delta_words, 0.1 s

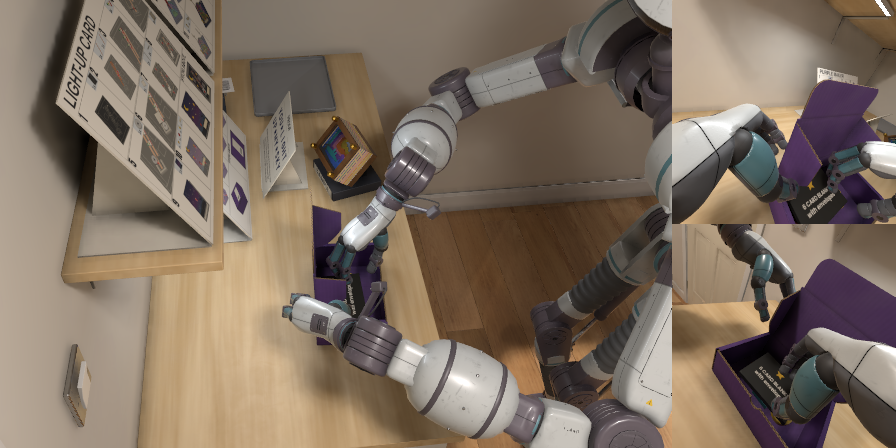R 61 1168 1021, -5 99 -9, -88 -9 -47, 42, tips 22 28 153, 30 91 155, 6 90 154. L -19 1123 887, 10 68 73, 99 1 -15, 55, tips 21 -19 154, 29 -94 154, 6 -94 155. Base. Camera 2063, 1 71 71, 100 -1 0

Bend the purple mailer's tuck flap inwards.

R right 13 up 57 tipnear 1 cw 5 tipleft 2 open 1t500498500i500501500m500500500 L left 33 down 16 near 12 tipnear 4 cw 3 tipright 7 open 1t500500499i500500500m500499500 B500500500
